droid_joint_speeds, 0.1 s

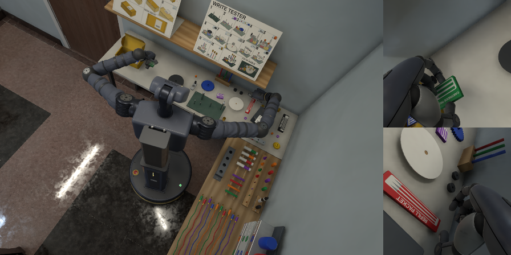R joints 65 73 -75 60 130 -63 -110, 552 -539 840, 36 -10 -93, 26 97 0, 23, tips 16 20 106, 16 73 108, 6 44 74, -10 40 66, -21 39 59. L joints 65 62 -55 124 60 -81 47, 502 234 963, 0 0 -100, -99 17 0, 22, tips 17 -22 107, 17 -72 107, 6 -45 63, -10 -42 56, -22 -42 51. Torso joints 630. Base. Camera -515 -150 2324, 43 0 -90, 25 -96 12

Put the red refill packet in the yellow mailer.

[-0.11, -0.03, 0.01, -0.03, 0.05, 0.07, -0.08, 0.75, 0.000, 0.000, 0.000, 0.000, 0.000, 0.000, 0.000, 0.000, 0.000, 0.000, 0.000, 0.000, 0.000, 0.000, 0.000, 0.00, 0.00, 0.00, 0.00, 0.00, 0.00, 0.00, 0.93, 0.000, 0.000, 0.000, 0.000, 0.000, 0.000, 0.000, 0.000, 0.000, 0.000, 0.000, 0.000, 0.000, 0.000, 0.000, -0.001, 0.000, 0.000, 0.00]
